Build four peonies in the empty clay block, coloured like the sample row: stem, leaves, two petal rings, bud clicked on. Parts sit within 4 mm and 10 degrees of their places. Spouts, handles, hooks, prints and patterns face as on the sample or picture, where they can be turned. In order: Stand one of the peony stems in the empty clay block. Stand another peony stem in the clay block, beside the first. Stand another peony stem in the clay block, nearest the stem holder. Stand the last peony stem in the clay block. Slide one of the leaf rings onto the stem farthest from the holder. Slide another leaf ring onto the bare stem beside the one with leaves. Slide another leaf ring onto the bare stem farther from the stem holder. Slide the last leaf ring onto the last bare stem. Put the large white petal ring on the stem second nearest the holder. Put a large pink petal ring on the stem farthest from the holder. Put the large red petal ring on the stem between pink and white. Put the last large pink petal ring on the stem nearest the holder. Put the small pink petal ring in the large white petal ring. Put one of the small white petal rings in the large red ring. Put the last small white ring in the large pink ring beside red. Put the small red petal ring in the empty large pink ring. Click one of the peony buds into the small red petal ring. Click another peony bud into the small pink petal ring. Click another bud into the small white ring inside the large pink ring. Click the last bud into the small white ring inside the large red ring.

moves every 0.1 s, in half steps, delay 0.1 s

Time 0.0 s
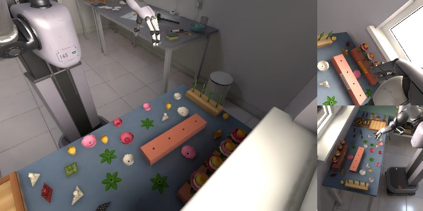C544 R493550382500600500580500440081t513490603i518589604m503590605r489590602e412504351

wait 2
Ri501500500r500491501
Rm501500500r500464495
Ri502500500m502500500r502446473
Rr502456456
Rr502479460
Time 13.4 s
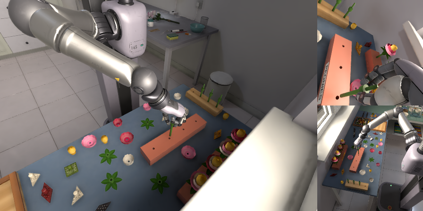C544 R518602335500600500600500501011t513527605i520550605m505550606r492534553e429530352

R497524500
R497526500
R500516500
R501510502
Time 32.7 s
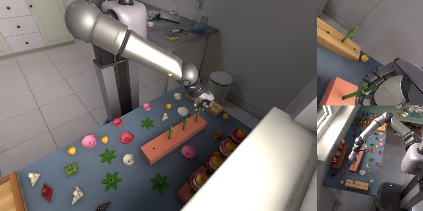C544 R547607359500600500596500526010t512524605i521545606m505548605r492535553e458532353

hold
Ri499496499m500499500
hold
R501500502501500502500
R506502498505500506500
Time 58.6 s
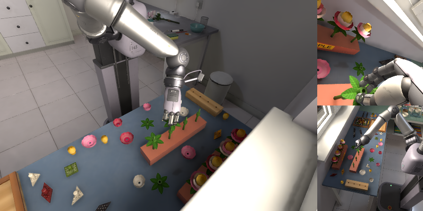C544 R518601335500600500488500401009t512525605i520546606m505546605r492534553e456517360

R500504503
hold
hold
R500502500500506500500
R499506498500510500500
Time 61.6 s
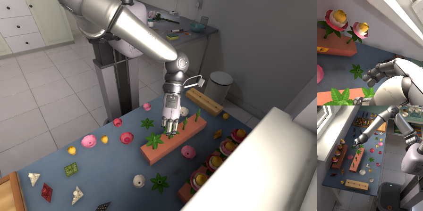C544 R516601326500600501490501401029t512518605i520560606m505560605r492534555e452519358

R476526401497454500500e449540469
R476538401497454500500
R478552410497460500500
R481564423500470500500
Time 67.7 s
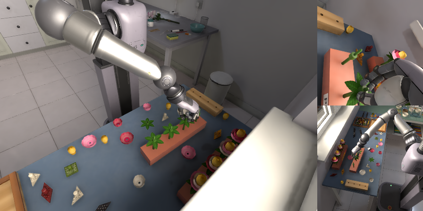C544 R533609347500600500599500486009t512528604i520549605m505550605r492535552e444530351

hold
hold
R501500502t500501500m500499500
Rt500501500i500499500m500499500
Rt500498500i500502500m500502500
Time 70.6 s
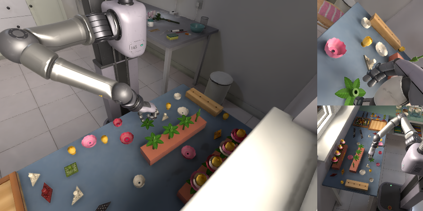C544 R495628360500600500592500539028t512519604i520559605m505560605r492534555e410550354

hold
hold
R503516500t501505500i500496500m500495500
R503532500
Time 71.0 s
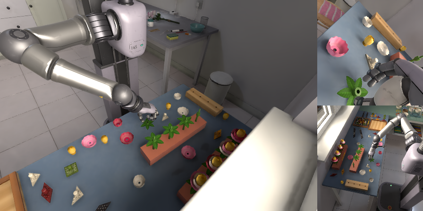C544 R495629360500600500592500539026t512520604i520558605m505559605r492534555e410550353

R501532502m500495500
Rt500504500i500496500m500494499
Rt500503500i500496500m500495499
Rt500503500m500495500
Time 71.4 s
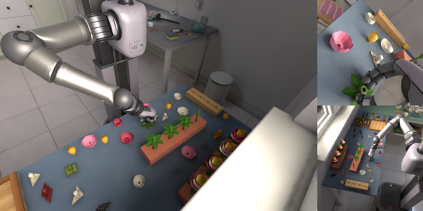C544 R496633360500600500592500539015t513525604i520553605m505552605r492534555e412551352

Rt500504500i500496500m500496500
R501498502t500504500i500496500m500496500
R501484502t500504500i500496500m500501500
R503464500t500499500i500496500e479504509
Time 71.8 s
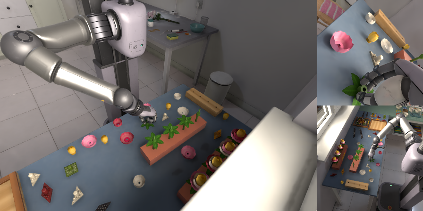C544 R495632360500600500592500539009t513528605i520549605m505549605r492534555e412551353

R508436501t500502500i499500500m500499500e476496512
R520414502t500504499i499499499m500497499r500500499
R541400500r500500498
R564398499500500500500
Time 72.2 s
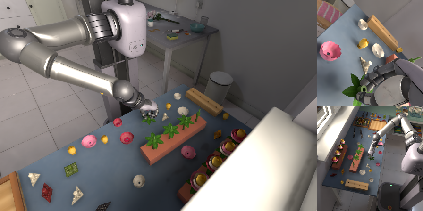C544 R497622360500600500592500539009t513528605i520549605m505549605r492534555e409550354

R587408499
R604422498r500501499
R617438498
R624450497
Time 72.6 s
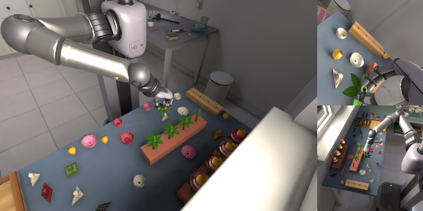C544 R515605359500600500592500539009t512528605i520549605m505549605r492534553e424539350

R628460499
R628466499
R622476498
R610488498e602512505
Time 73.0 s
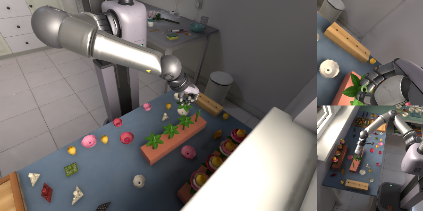C544 R537599358499600500592500539009t512528605i520549605m505549605r492535553e445534350

R580506500
R547520500
R521520501
hold
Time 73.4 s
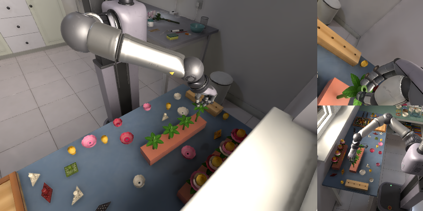C544 R547601358499600500592500539009t512528605i520549605m505549605r492535553e455537350

hold
hold
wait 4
R497500503
hold
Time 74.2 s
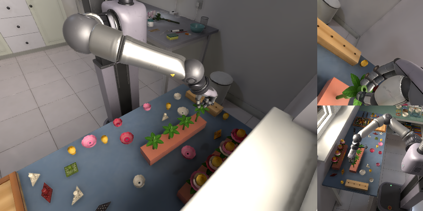C544 R548602358500600500592500539009t512528605i520549605m505549605r492535553e456538350

hold
R501498502
hold
hold
R501502504496500498500
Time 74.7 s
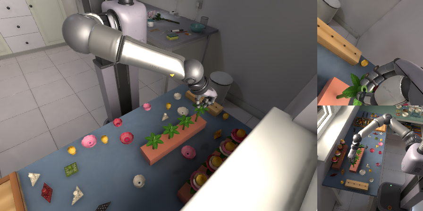C544 R547602358500600500592500539009t512528605i520549605m505549605r492535553e456538350

R501506504492500496500
R501510504492500496500
R501512504493500498500
R503518503
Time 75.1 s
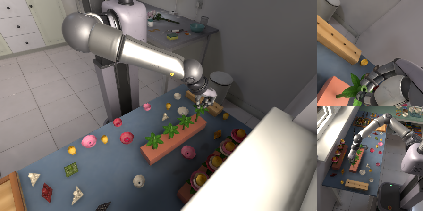C544 R548603358501600497592500539009t512528605i520549605m505549605r492535553e456537350

R501522502
R501526502
R501524502
R501518502
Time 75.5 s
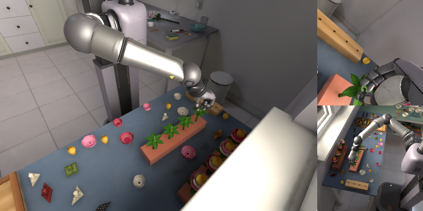C544 R548606358502600495592500539009t512528605i520549605m505549605r492535553e457538350

R501512502
hold
R500502503
hold
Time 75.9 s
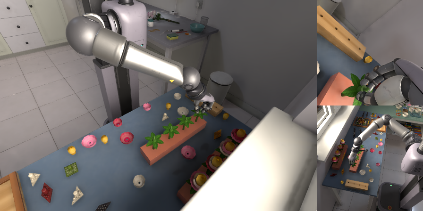C544 R548609358502600495592500539009t512528605i520549605m505549605r492535553e457539350

hold
hold
Rt501503499i500499500
R500500503t500501500m500499500
Rt500499500i500501500m500501500
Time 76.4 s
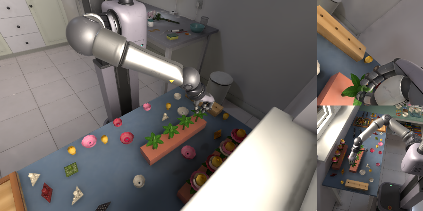C544 R548609358502600495592500539009t513528605i520549605m505549605r492535553e457539350

Rt500498500i500502500m500502500
R501498502t500497500i500504500m500504500
R501494502t500495500i500505500m500505500
R501478502t500493500i500507500m500507500r500500501
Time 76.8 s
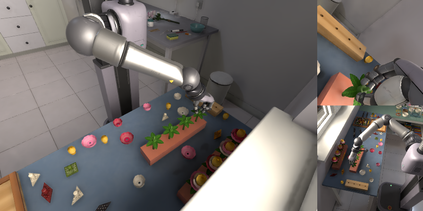C544 R548609358502600495592500539014t512526605i520552605m505552605r492535553e457539350

R500462503t500495500r500499502
R500452503
R500454503r500499502
R500468503i500501500r500500501
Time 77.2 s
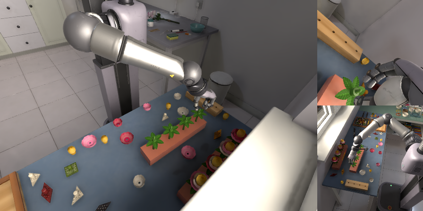C544 R548604358502600495592500539025t512520605i520558605m505558605r492534554e456537351

hold
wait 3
Rt500499500i499502501
Rt500493501i499509502m499493495
Rt500482501i497520501m499482481
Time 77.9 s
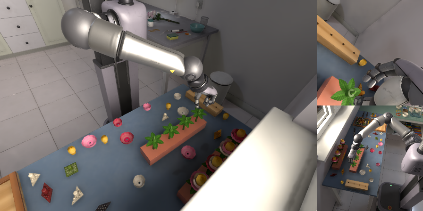C544 R548601358502600495592500539026t512520605i520559605m505558605r492534555e456535351

Rt500474499i496525499m499480468
Rt500476498i495521497m499487468
Rm500495479
Ri497505498
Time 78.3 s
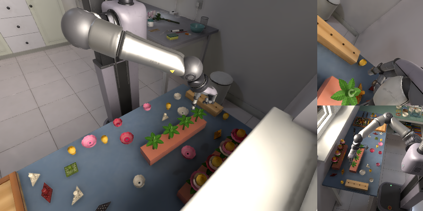C544 R548601358502600495592500539052t512496605i516584606m504538575r492534555e456535351

Rm501499495
Ri499501500m501500496
R499498508t500512501i499492501
R496496524t500516501i499488501m500500498
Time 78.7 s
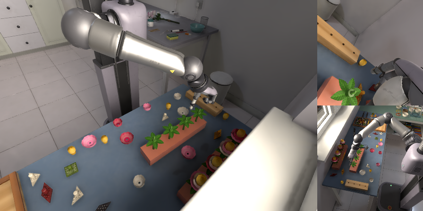C544 R548601358502600495592500539060t512490603i513588604m505537564r492534555e456535351

R490506547501496502500t500515501i499488501
R484526572504488502500t500512500i500488500
R480550586507482502500t500513500i500488500
R479572592507480502500t500513500i500489500e516528495
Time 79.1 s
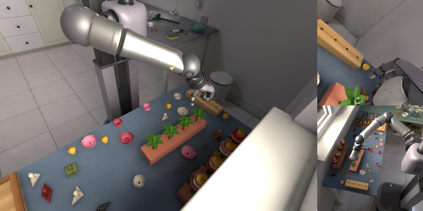C544 R546603367501600497591500542034t512508605i513572605m505536562r492534555e456534352

R482588582505482503500t500511500i500488500
R486598565t500508500i500488500
R490594544t500503500i500494500
R493578523t500502499i500496499m500500499r500500499
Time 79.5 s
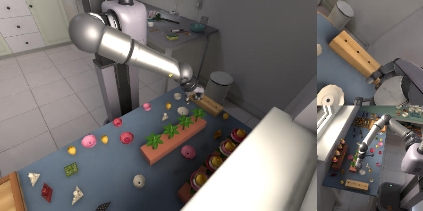C544 R543616378500600499586500550016t512520605i513560606m505536562r492534555e460538351

R498552510t500502500i500497500m500501500r500500501
R500526503t500502499i500496499r500501500
Rm500500499r500500499
Rt500502500i500499500m500500501r500499500
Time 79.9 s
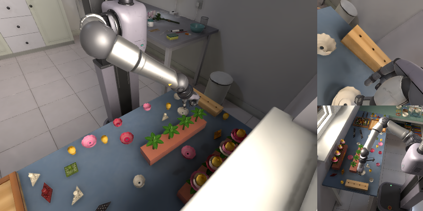C544 R542627381500600500586500551010t512523604i513554605m505537562r492534555e464542352

Ri500499500m500499500r500499500
Rm500500499r500500499
Rt500501500i500500501m500500501r500501500
Rt500502500i500499500m500500499
Rt500499500i500501500m500500501r500500501
Rt500501500
Ri500501500
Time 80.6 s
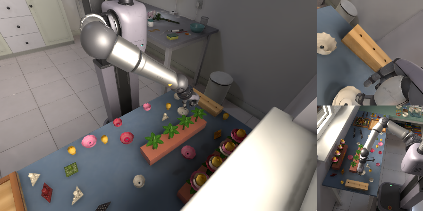C544 R542627381500600500586500551008t513525604i513553605m505536562r492534555e464542352

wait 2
R500520503t500504500i500496500
R500538503
R500538503t500504500i500496500
Rt500504500i501496500
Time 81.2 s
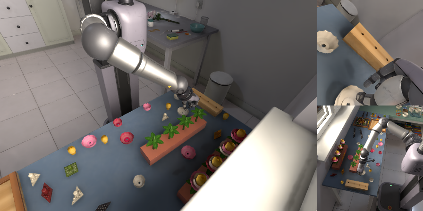C544 R542631381500600500586500551003t513528604i513551605m505536562r492534555e466544352

Rt500504500i501496500
Rt500504500i501495500
Rt500504500i499500500
Rt500505500
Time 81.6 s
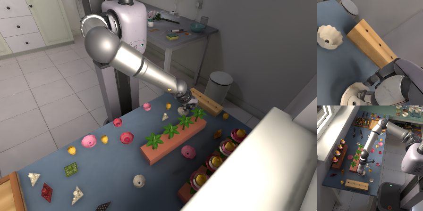C544 R542633381500600500586500551000t513532605i514548606m505536562r492534555e466545352

Rt500503500i500498500
R501498502t500502499i501494499m500500499r500500499
R501484502m500500498r500500498
R501464502t500503499i501493498
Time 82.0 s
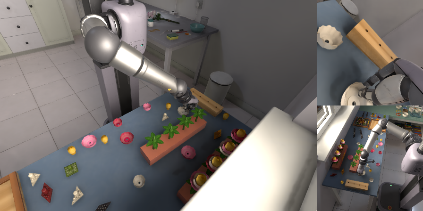C544 R542632381500600500586500551000t512534605i513548606m505537562r492534555e466545352

R500434500i501496499m500500498r500500498
R497408497
R497388484
R497380471e447466495
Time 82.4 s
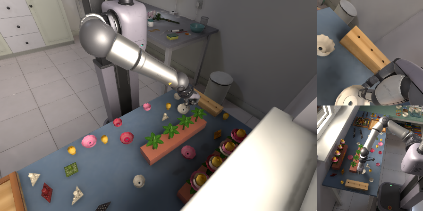C544 R542621381500600500586500551000t512534605i514545606m505537560r492534553e461537352

R494386448495500509500e456472497
R492398427490500519500
R491422407486500527500
R491444397483500530500
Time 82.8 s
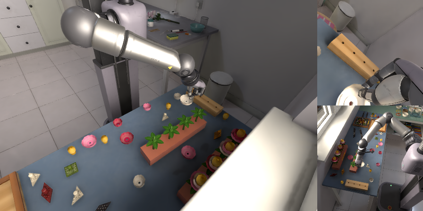C544 R541604373496600497586505550000t513534605i514545606m505537560r492534553e455534352

R492468401485500525500
R490488415488500520500
R492510439493500514500
R494524464
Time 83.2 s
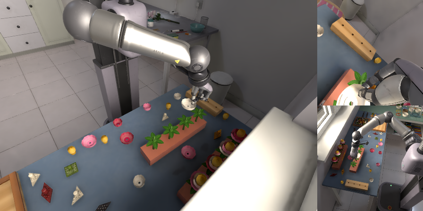C544 R539597355481597489584522549000t513534605i514545606m505537560r492534553e458532353

R497522484
Rt501504499i500497499m500500499
hold
hold
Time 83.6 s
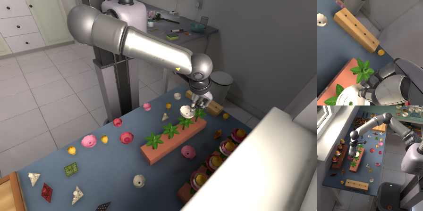C544 R538600350478597487583526549000t513534605i514545606m505537559r492534553e459534352

R504508502
R506516501
R506520501
R504518502
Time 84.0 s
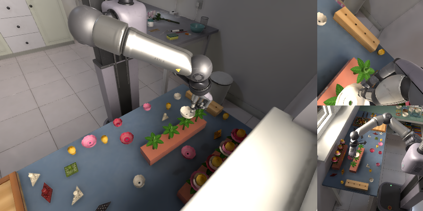C544 R539602350478597487583526549000t513534605i514545606m505537559r492534553e460535352

R501516502
R501516502
R501512502
R501510502
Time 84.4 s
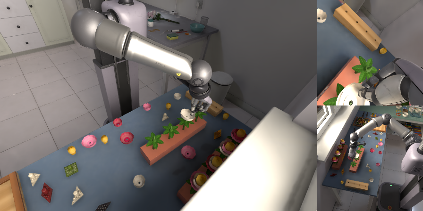C544 R539605350478597487583526549000t513534605i514545606m505537559r492534553e461536352

hold
hold
hold
R500500503t500503499i500498499
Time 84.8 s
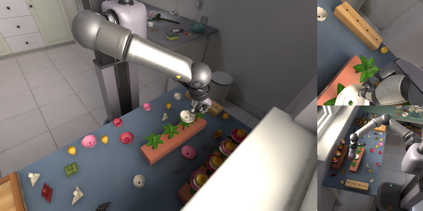C544 R539606350478597487583526549000t513534605i514545606m505537559r492534553e461536352

Rt500501500i500499500
Rt500499500i500501500
Rt500498500i500502500
R503500503t500496500i500503500
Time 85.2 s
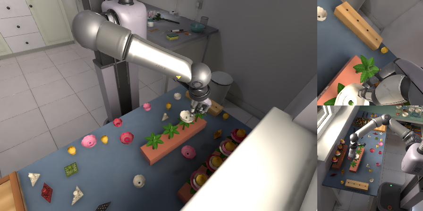C544 R539606350478597487583526549000t513533605i514546606m505537559r492534553e461536352

Rt500495500i499505500
R504498505t500493500i499507500m500500502r500500501
R504492505i499505500r500500502
R503476503
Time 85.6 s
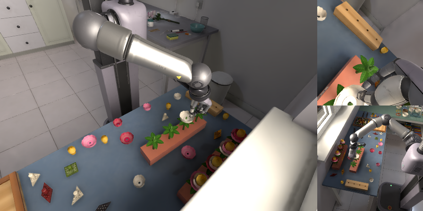C544 R540607350478597487583526549004t513528605i513552606m505537560r492534553e461536352

R497460503m500500502r500500502
R473450496e465480498
R450450492499502498500e440480492
R432464486499508498500
